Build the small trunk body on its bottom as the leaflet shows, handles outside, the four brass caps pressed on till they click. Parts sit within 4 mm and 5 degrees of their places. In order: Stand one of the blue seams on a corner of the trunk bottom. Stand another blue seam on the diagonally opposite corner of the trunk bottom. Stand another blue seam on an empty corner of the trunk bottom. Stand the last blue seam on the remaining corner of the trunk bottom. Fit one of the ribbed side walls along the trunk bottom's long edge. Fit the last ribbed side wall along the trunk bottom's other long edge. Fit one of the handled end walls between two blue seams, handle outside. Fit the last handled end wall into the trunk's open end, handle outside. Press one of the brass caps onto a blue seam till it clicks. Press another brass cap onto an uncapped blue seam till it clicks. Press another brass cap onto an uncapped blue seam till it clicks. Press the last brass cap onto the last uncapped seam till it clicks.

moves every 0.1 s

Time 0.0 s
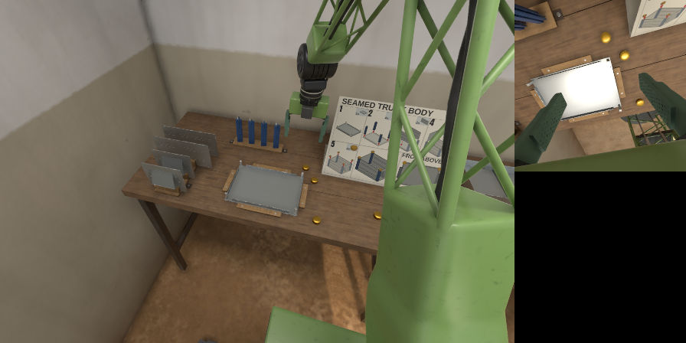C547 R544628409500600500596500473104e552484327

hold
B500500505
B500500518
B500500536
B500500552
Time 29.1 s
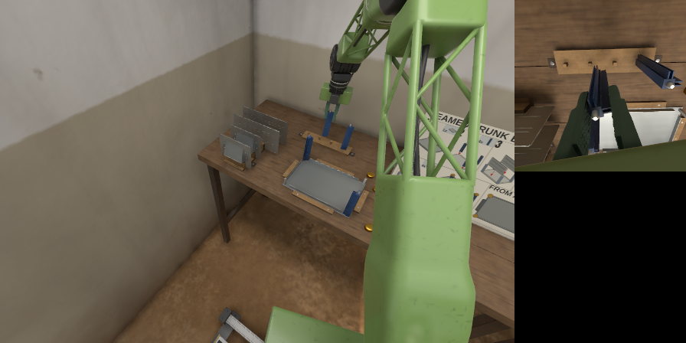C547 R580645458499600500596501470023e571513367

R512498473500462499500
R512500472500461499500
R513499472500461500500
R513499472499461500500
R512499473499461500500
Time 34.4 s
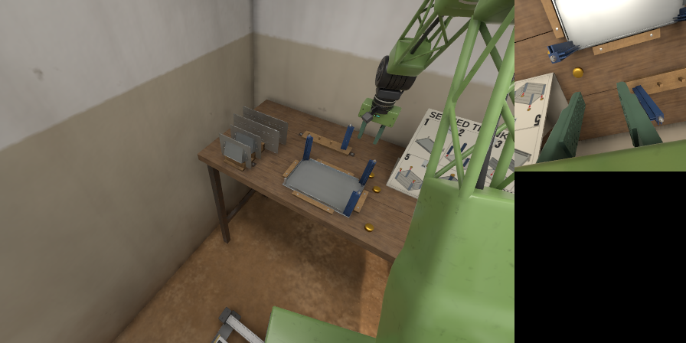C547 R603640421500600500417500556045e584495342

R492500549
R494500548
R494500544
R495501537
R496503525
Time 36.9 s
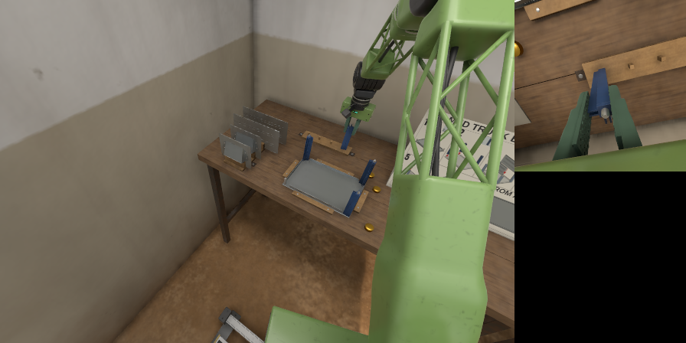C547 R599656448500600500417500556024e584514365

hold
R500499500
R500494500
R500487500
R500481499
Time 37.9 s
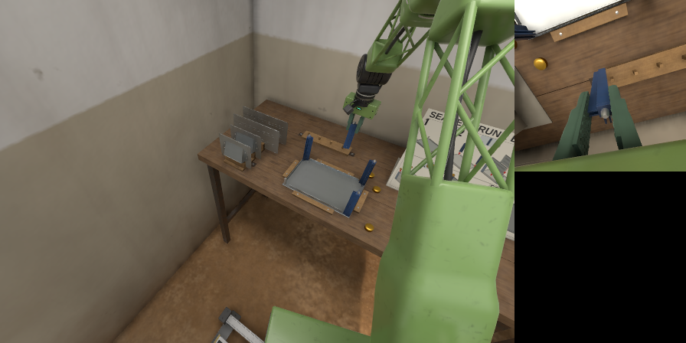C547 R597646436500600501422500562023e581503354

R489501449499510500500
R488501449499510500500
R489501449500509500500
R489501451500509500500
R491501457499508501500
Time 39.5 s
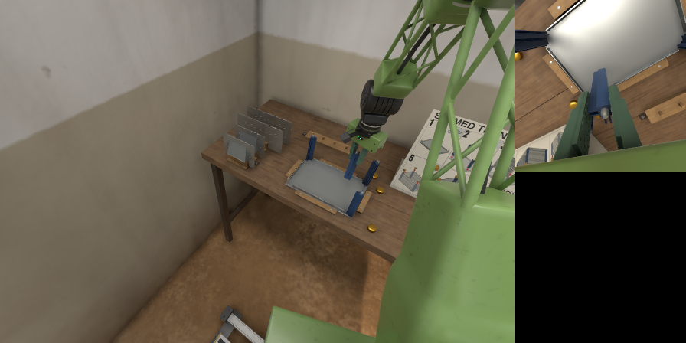C547 R589647398500600500440500580023e577488333

B500500556
B500500563
B500500565
B500500562
B500500553
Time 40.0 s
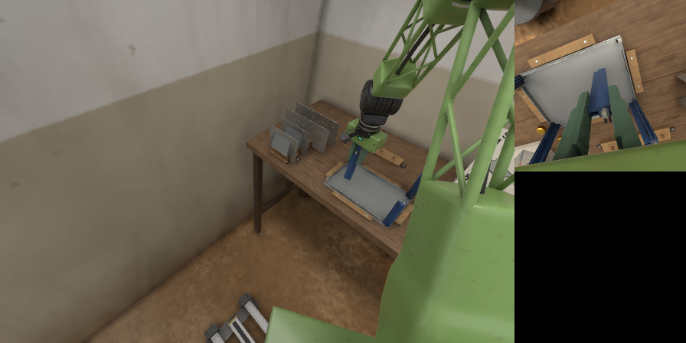C547 R589647398500600500440500580023e577488333

B500500539
B500500521
hold
hold
hold
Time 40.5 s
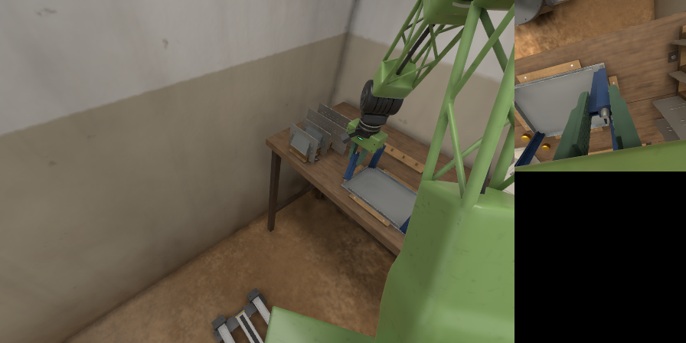C547 R589647397500600500440500580023e577488333

hold
hold
R501504500
R501508500
R501511500
R500512500
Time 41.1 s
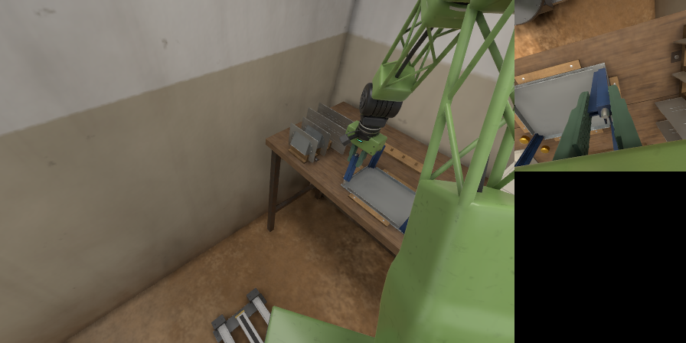C547 R589650397500600500440500580023e578490336

R500516500
R500518500
R500515500
R500510500
R500505500
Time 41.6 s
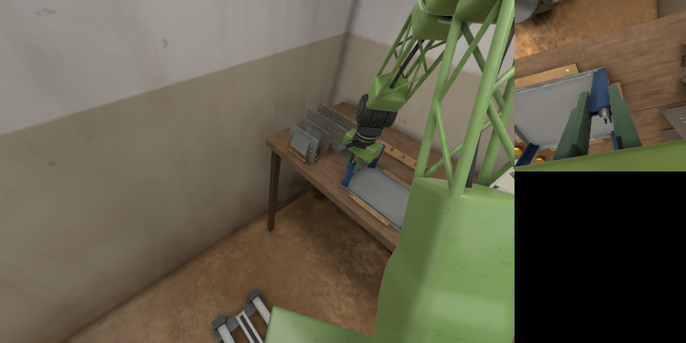C547 R589658397500600500440500580023e579494342

hold
hold
R500502500500500500513
hold
hold
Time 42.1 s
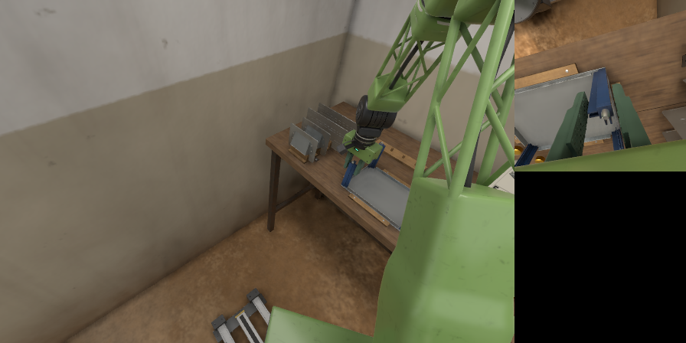C547 R589658397500600500440500580033e579494342

hold
R500496500
R500489500
R500476500
R500462502500501500500
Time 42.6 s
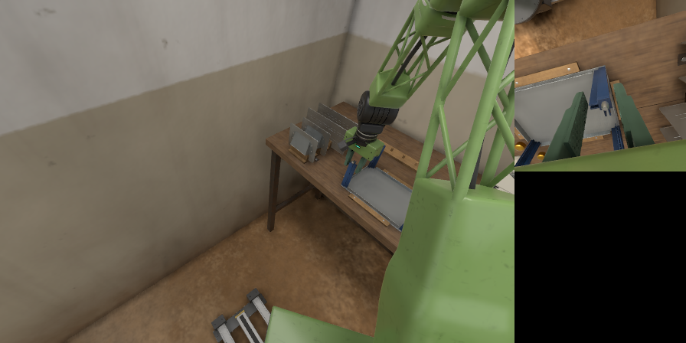C547 R589653397500600500440500580037e578491338

R498456510500507500500
R496459523500517500500
R494473538500526500500
R493491548499533500500
R492504554499537500500
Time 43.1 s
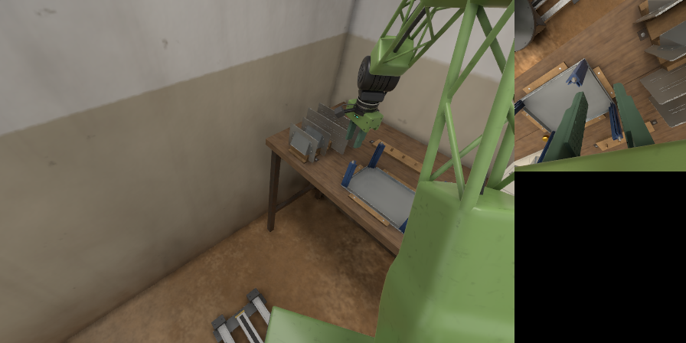C547 R587636409500600501465500594037e575489335

R492509555500538500500
R492509554501537500500
R492510554501537500500
R491510554501538500500
R491510553501538500500
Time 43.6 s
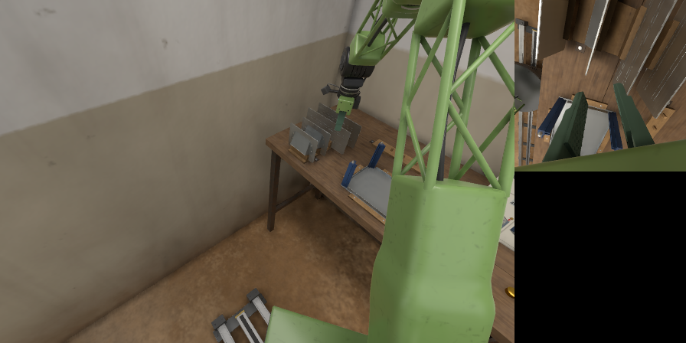C547 R582641441500600500540500591037e572502354

R493509549500534500500
R494508542500529500500
R495505532501522500500
R497503521501515500500
R499502511501508500500
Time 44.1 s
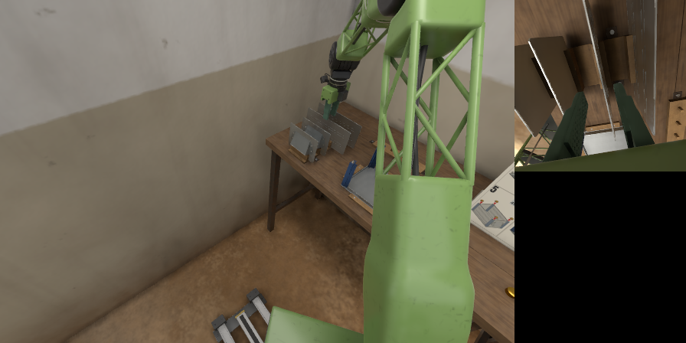C547 R579644460500600499577500564037e571514367

hold
hold
R500500500500500500500
hold
hold
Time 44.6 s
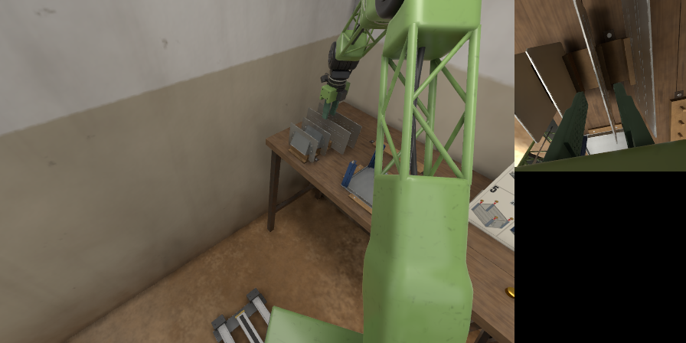C547 R578645462500600500580500560037e571515368

R501506499500500500488
R501515499
R501525499
R501530499
R501525499
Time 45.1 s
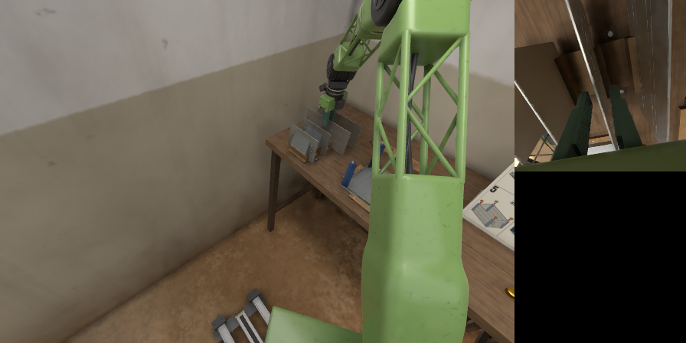C547 R579656462500600500580500560025e571519372

R500515500
R500506500
R500503500
hold
hold
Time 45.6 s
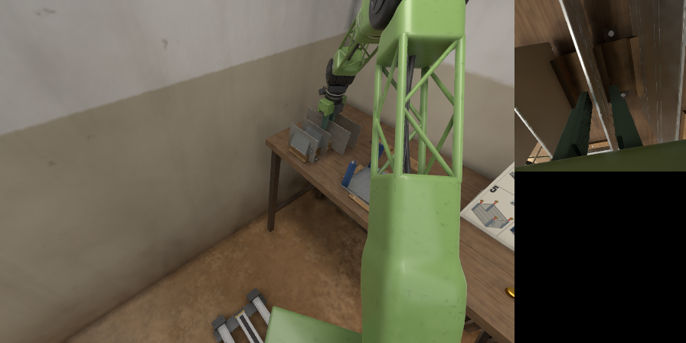C547 R579658462500600500580500560025e572521374

R500500500500500500476
hold
R500500500
hold
hold
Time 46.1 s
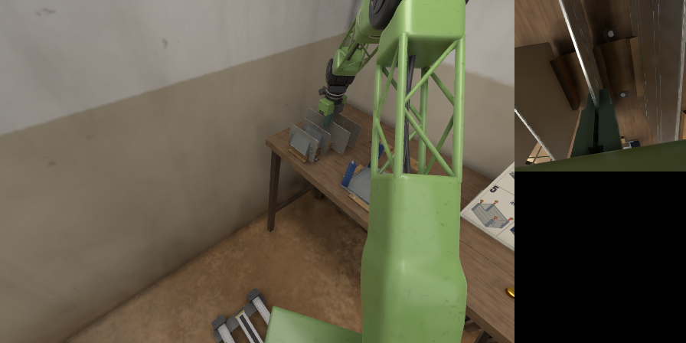C547 R579658462500600500580500560002e572521374

hold
R500499500
R500493500
R500484500
R500470500
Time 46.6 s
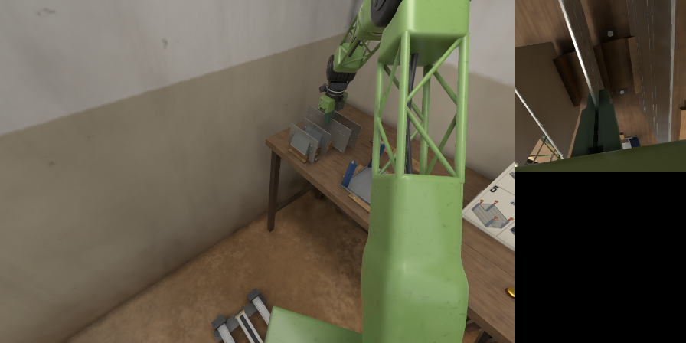C547 R579654462500600500580500560001e572519372

R501458499
R504451495
R510452489
R520461480
R529471471
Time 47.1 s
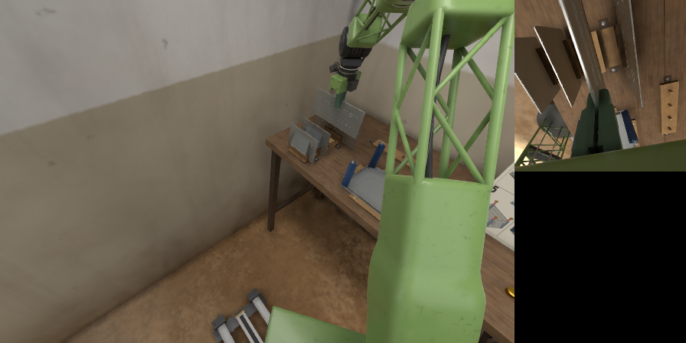C547 R585631455500600500580500560001e573507360

R535483464
R536491462
R537494462
R537494462
R537494462
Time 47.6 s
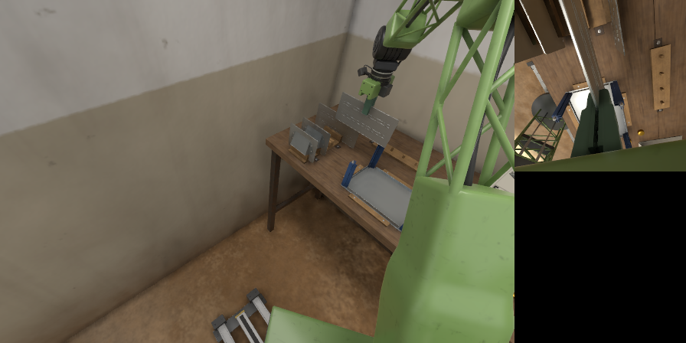C547 R603626437500600500580500560001e583496345

R537494462
R537494462
R537494462
R537495462
R536494462
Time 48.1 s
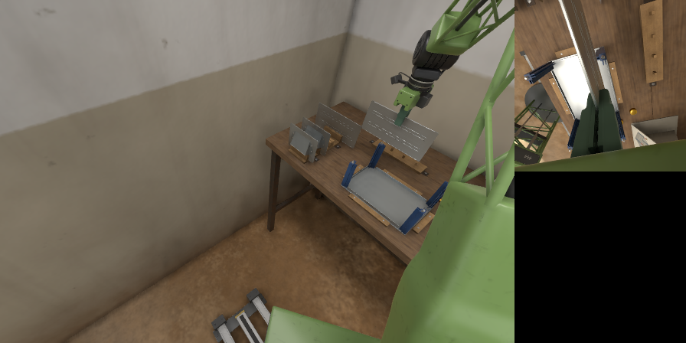C547 R625623415500600500580500560001e592489331

R536493462
R535495464
R529502470
R521510478
R512513488
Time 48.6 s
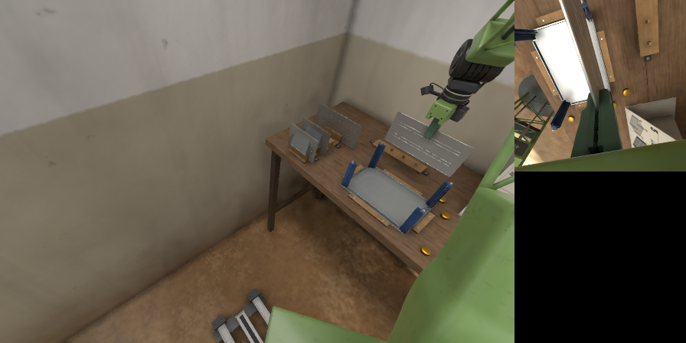C547 R640625399500600500580500560001e600486321

R504511496
R500506500500499500500
R500502500
hold
hold
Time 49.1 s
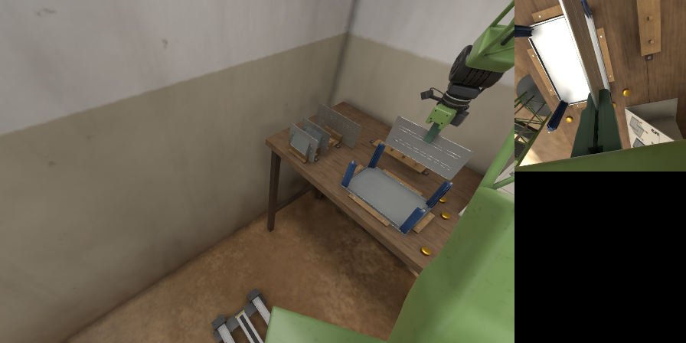C547 R641627399500600500580500561001e601487322

R500504500500501500500
R500508500
R500510500
R500508500
R500504500
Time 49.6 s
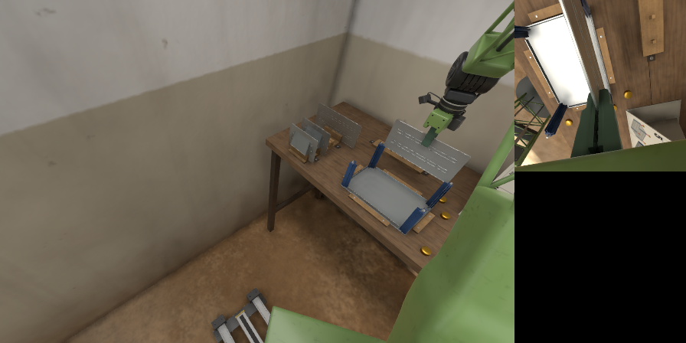C547 R641631399500600500580500560001e602488324

R500501500
hold
hold
R500506500
R500514500
R500526500
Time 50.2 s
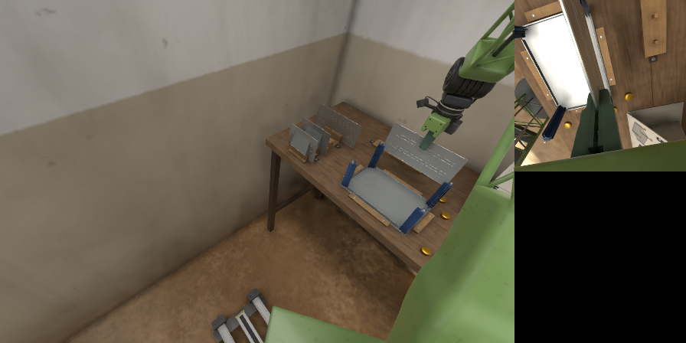C547 R641634399500600500580500560001e603489326

R500534500
R500539500
R500539500
R500535500
R500531500
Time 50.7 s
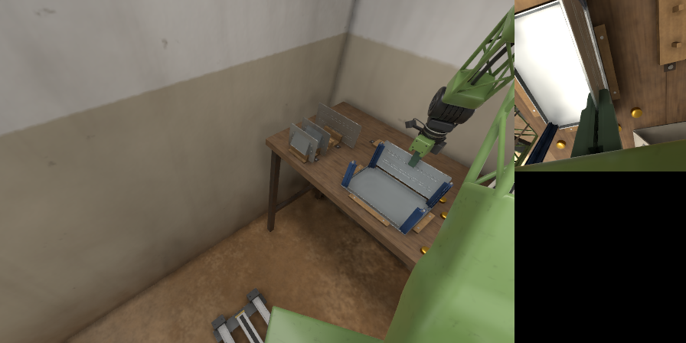C547 R641654399500600500580500560001e609498337

R500521500
R500513500
R500505500
hold
hold
R500502500500500500518
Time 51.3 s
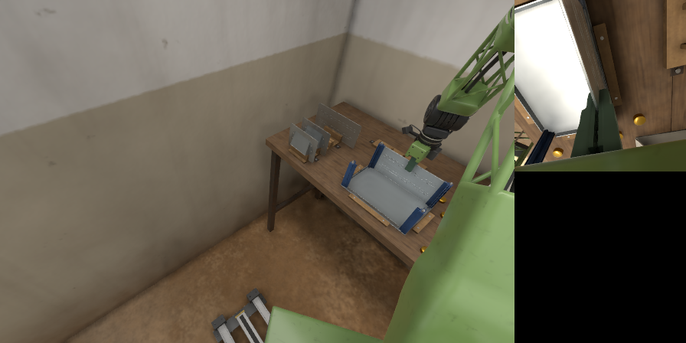C547 R641660399500600500580500560001e611501341

hold
hold
hold
R500496500
R500490500
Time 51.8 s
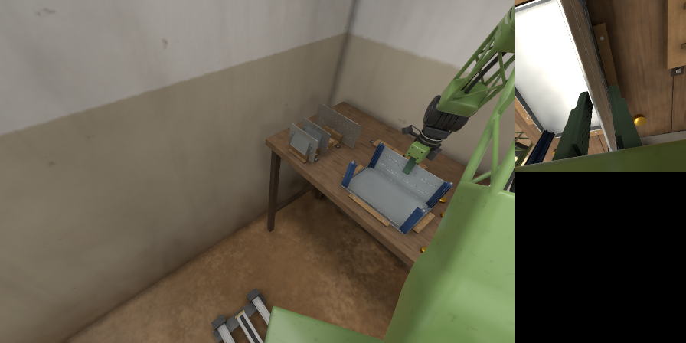C547 R641660399500600500580500560024e611501341

R499479501
R498466503
R491464513
R481476528
R474490541
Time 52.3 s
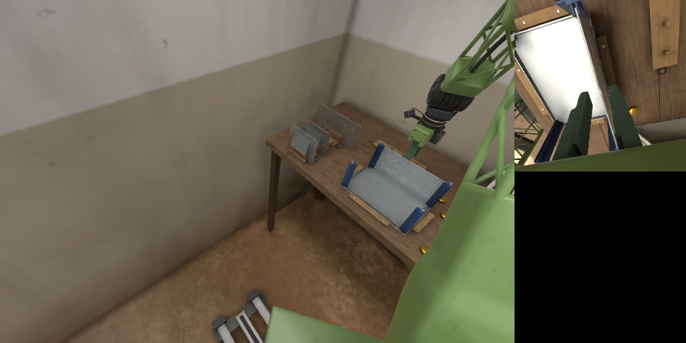C547 R637646405500600500580500560024e604495336

R472496544
R472498545
R471499545
R471499545
R471498544
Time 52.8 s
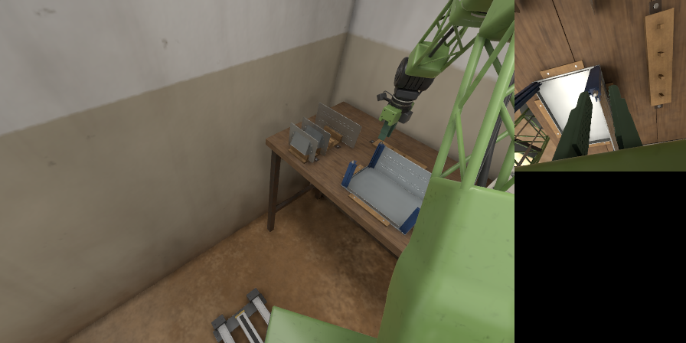C547 R621644429500600500580500560024e595502349

R472498544
R472499545
R471498545
R471499544
R472499544
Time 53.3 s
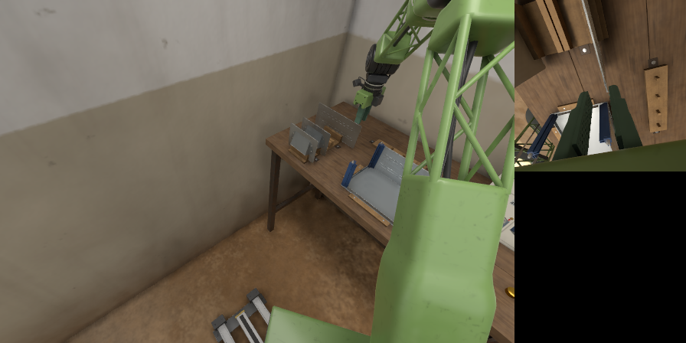C547 R605643453500600500580500560024e586511362

R472498544
R475499540
R478500533
R486503523
R492506513
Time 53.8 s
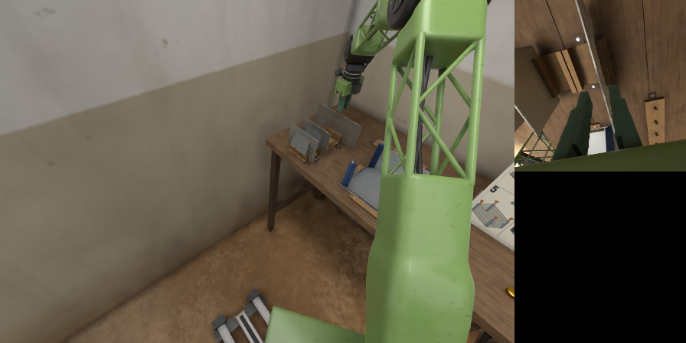C547 R593643471500600500580500560024e579521373

R497507505
hold
hold
hold
hold
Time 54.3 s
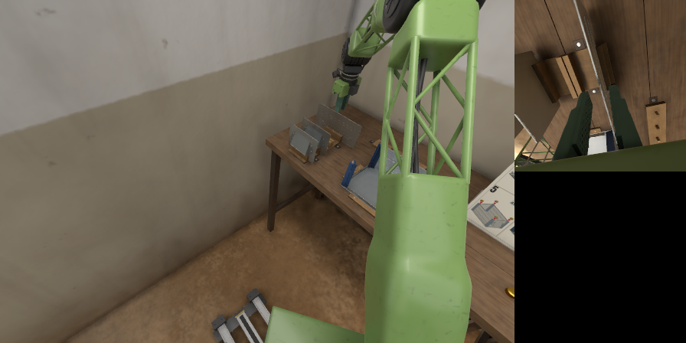C547 R592645473500600500580500560024e579522374

R500507500
R501515500
R501525501
R501529500
R500525500
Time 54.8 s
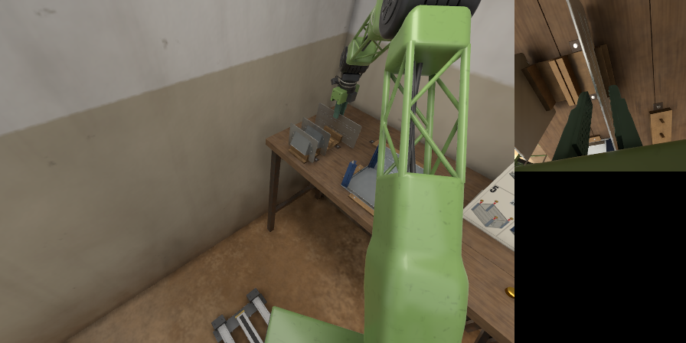C547 R593654473500600500580500560024e580526378

R500516500
hold
R500503500
hold
R500500500
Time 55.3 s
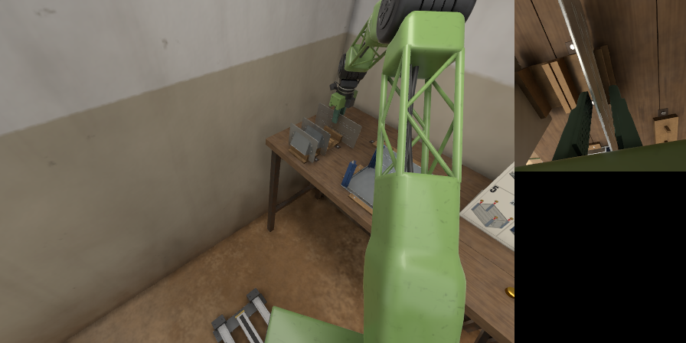C547 R593658473500600500580500560024e580528379

R500499500500500500476
hold
hold
hold
hold
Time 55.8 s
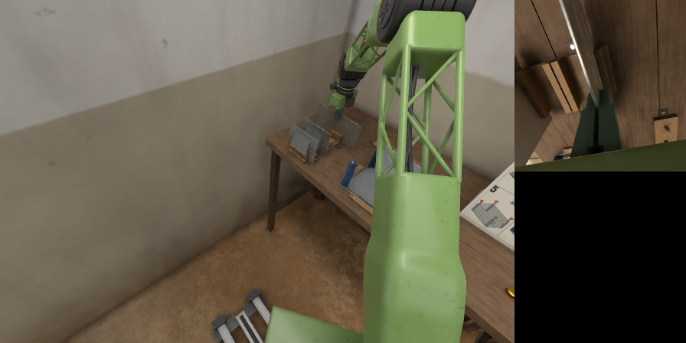C547 R593658473500600500580500560002e580528379

hold
R500499500
R500493500
R500484500
R500469498
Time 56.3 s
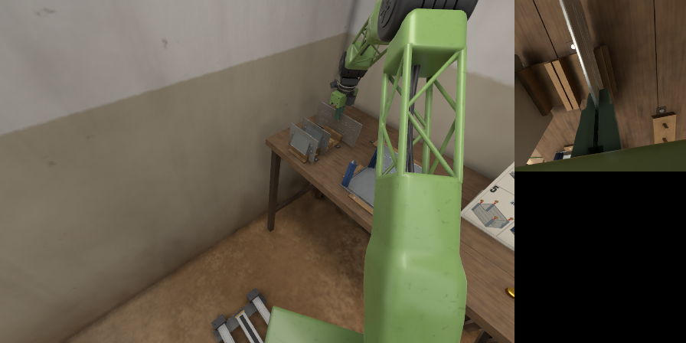C547 R593656473500600500580500560001e580527378

R501459492
R503465474
R506479457
R507486448
R507486446
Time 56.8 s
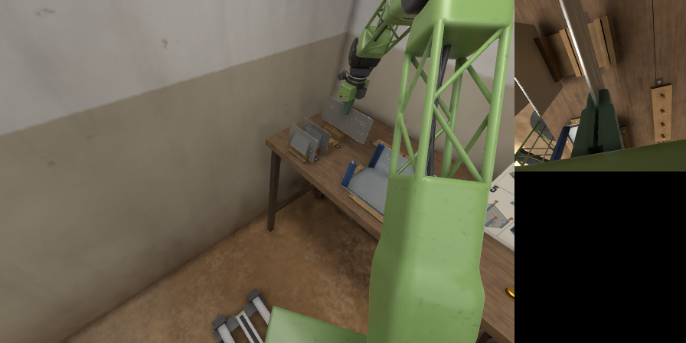C547 R595640457500600501580500560001e580511363

R507487446
R508487447
R507487447
R507487447
R507487447
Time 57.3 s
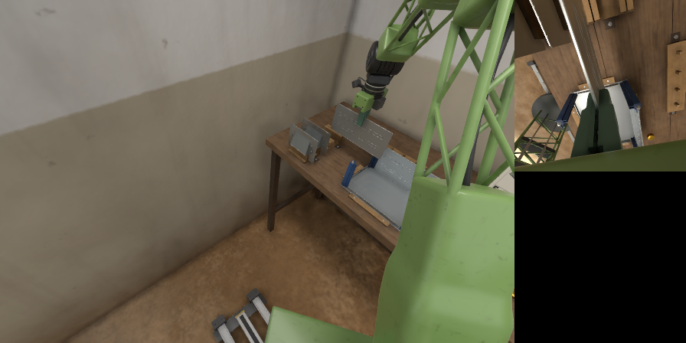C547 R599634428500600501580500560001e581494342

R508487446
R507487447
R507487447
R507487447
R507487446
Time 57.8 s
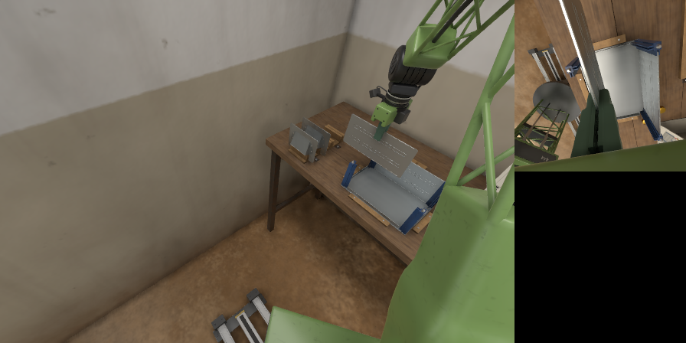C547 R603627400500600501580500560001e582482320

R508487447
R507489450
R506496457
R504504467
R503509482
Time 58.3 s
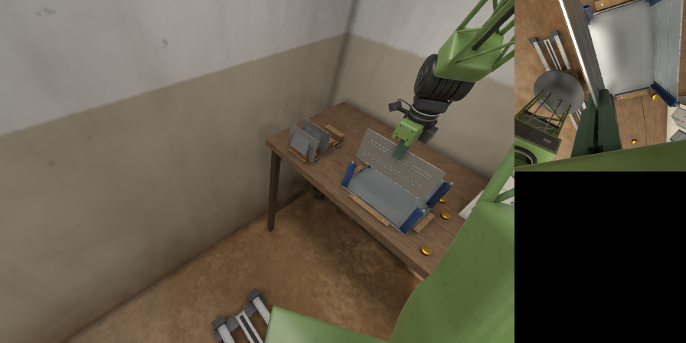C547 R607624375500600501580500560001e581474302

R501510493
R500507499
hold
hold
R500504501
